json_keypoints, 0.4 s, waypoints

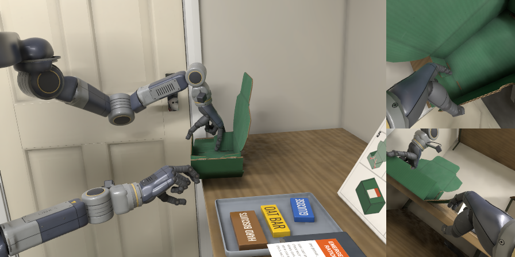R 476 26 832, 76 30 -57, 54 21 82, 50, tips 15 14 124, 24 79 125, 6 79 125, -10 40 66, -21 39 59. L 546 339 861, -43 12 -89, -90 -5 43, 96, tips 18 11 122, 23 -97 127, 6 -106 126, -10 -40 66, -21 -39 60. Base. Camera 472 -860 1247, 3 96 -27, 100 -5 -6
{"right": {"points": [385.0, -10.0, 900.8, 457.7, 18.7, 803.2, 495.2, 33.1, 860.4], "thumb": [15.4, 14.2, 124.3], "index": [23.6, 78.8, 125.4], "middle": [6.5, 79.3, 125.1], "ring": [-9.9, 40.4, 65.8], "little": [-21.1, 39.4, 59.2]}, "left": {"points": [597.4, 324.4, 968.6, 493.6, 336.5, 885.9, 598.3, 342.1, 836.5], "thumb": [17.7, 10.5, 122.1], "index": [23.4, -96.6, 126.8], "middle": [5.9, -105.9, 125.5], "ring": [-9.7, -40.1, 65.7], "little": [-21.5, -38.8, 59.8]}, "base": [0.0, 0.0, 0.000]}

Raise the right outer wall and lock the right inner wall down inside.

{"right": {"points": [396.7, 3.1, 938.8, 457.5, 26.0, 831.8, 502.3, 42.8, 884.6], "thumb": [15.4, 14.6, 124.2], "index": [23.6, 78.9, 125.2], "middle": [6.5, 80.9, 126.1], "little": [-21.1, 38.9, 59.2]}, "left": {"points": [597.3, 322.1, 954.3, 490.2, 337.0, 876.4, 592.8, 341.9, 822.5], "thumb": [16.5, 8.4, 122.6], "index": [18.4, -98.5, 125.8], "middle": [9.9, -114.2, 124.5], "little": [-21.0, -39.0, 59.7]}, "base": [0.0, 0.1, 0.000]}
